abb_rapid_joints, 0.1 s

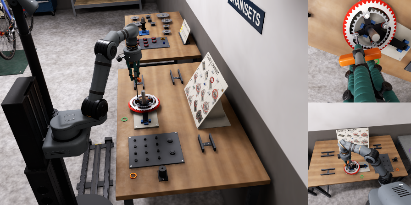R joints -14 -44 26 72 -30 99 -41, 415 375 190, 0 1 -100, 94 -35 -1, 27. Torso joints 718. Base. Camera 455 -1170 1070, 3 82 -57, 100 -8 -5
MoveAbsJ [-14.2,-44.4,25.5,71.8,-29.9,98.9,-41.4], vmax, fine, tool0;
g_MoveTo 27.0;
Set_torso [718.3];
Set_base [0.0,0.0,0.0];

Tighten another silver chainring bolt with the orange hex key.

MoveAbsJ [-13.5,-45.8,26.2,70.7,-30.4,99.6,-17.9], vmax, fine, tool0;
g_MoveTo 0.3;
